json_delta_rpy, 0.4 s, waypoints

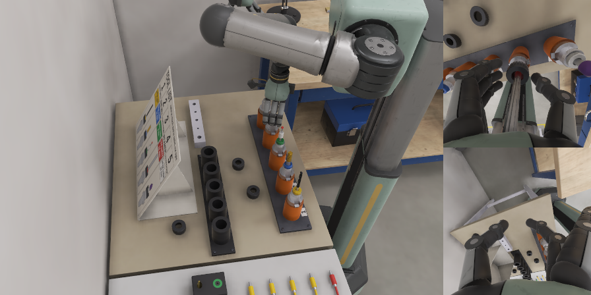R 416 -370 1134, 0 1 -100, -100 1 0, 30, tips 0 -24 145, 23 103 129, 0 23 147, -23 99 133. L 256 -24 1011, 0 9 -100, -8 -99 -9, 50, tips 0 34 145, 23 -33 147, 0 -34 147, -23 -34 147. Base. Camera 289 984 1951, 9 -66 -74, -99 -15 1

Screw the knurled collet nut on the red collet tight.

{"right": {"position": {"x": -0.4, "y": -0.4, "z": 0.1}, "grip": 0.23, "thumb": {"thumb_x": 0.0, "thumb_y": 0.1, "thumb_z": 0.1}, "index": {"index_x": 0.0, "index_y": -0.6, "index_z": 0.5}, "middle": {"middle_x": 0.0, "middle_y": -0.4, "middle_z": -0.5}, "ring": {"ring_x": 0.0, "ring_y": 3.7, "ring_z": -3.6}}, "left": {"position": {"x": 0.1, "y": -0.1, "z": 0.1}, "rotation": {"roll": -0.1, "pitch": -0.3, "yaw": 51.2}, "thumb": {"thumb_x": 0.0, "thumb_y": 0.4, "thumb_z": 0.0}, "index": {"index_x": 0.0, "index_y": 0.6, "index_z": -0.7}, "middle": {"middle_x": 0.0, "middle_y": -0.1, "middle_z": 0.0}, "ring": {"ring_x": 0.0, "ring_y": 0.1, "ring_z": 0.1}}, "base": {"forward": -0.2, "left": 0.1, "turn_left": 0.0}}
